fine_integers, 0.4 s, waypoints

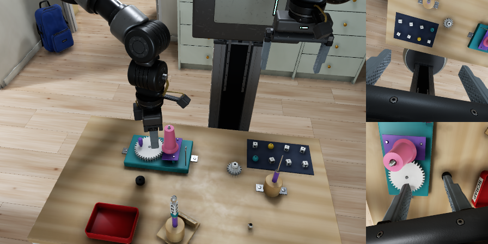R 511 -242 923, 1 0 -100, 97 26 1, 52. L 450 84 1140, 0 0 -100, 0 -100 0, 110. Base. Camera 1091 -86 1554, -71 -9 -70, -12 99 0
51073,-24169,92307,19119,24859,62,5240,44957,8352,114027,-31414,-7,21,11000,0,0,0

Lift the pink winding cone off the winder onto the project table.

46649,-21120,93423,22136,22259,-39,5240,44983,8369,114009,-31416,-8,12,11000,6,0,1
